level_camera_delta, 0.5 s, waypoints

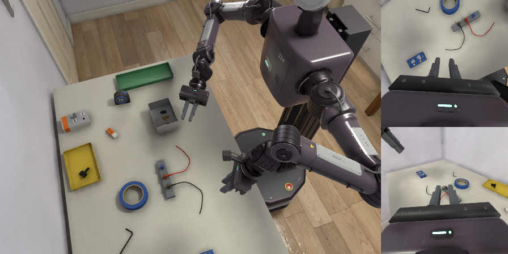R -34 991 667, -30 21 -93, -95 -7 29, 18. L 92 941 369, -47 88 -4, 24 17 96, 22. Base. Camera 1199, -2 85 53, 100 2 0

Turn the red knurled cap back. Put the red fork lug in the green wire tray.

R475549413515562477500 L365563554498512471500 B500500500
